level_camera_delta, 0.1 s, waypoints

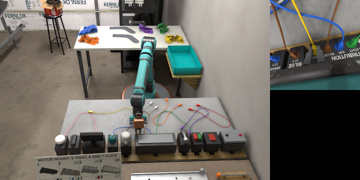R 37 1151 907, 2 82 -57, 100 0 4, 13. Camera 1209, 1 65 76, 100 -1 0

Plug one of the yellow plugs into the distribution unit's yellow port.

R500499488500500500487
